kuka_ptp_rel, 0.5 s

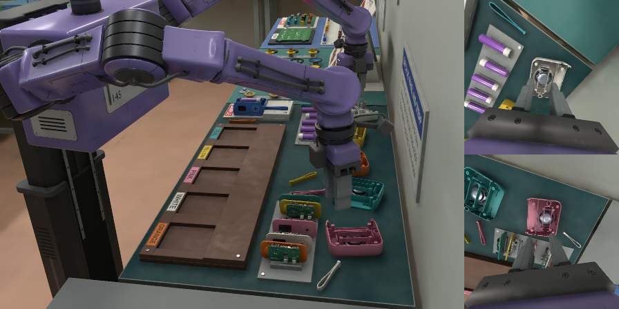R joints 112 13 49 72 104 74 -13, 598 -82 108, 5 4 -100, 59 -81 0, 32. L joints 126 35 -14 66 7 -62 -72, 518 570 74, 0 0 -100, 85 53 0, 33. Torso joints 731. Base. Camera 746 -914 618, -35 82 -44, 93 36 -6

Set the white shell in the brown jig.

R: PTP_REL {A1 -3.00, A2 -2.78, A3 -0.58, A4 -6.17, A5 0.04, A6 0.53, A7 6.49}
L: PTP_REL {A1 -0.95, A2 0.14, A3 0.43, A4 -0.31, A5 -0.09, A6 0.56, A7 -0.19}
